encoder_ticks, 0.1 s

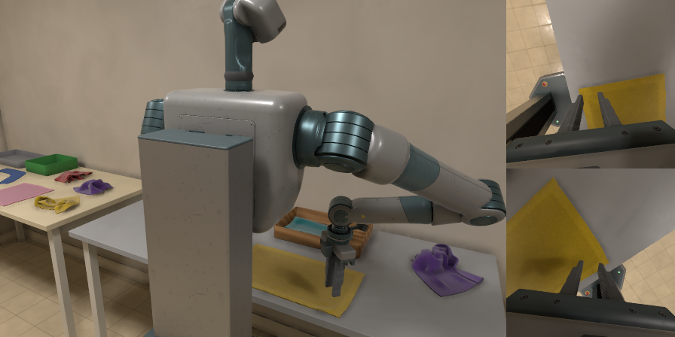R joints 60 45 -111 140 -140 80 -30, 302 -184 871, 3 4 -100, -72 -69 -5, 36. L joints 67 43 -123 142 -144 78 17, 303 201 872, 8 0 -100, 100 -6 8, 36. Torso joints 860. Base. Camera -666 -417 1532, 85 45 -28, 47 -88 1
2726,2559,780,3644,457,2963,1709,36,2815,2538,650,3659,411,2939,2243,36,860,0,0,2048

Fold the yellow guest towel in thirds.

2740,2513,783,3645,489,2989,1708,36,2874,2538,641,3631,485,2885,2126,36,860,0,0,2048
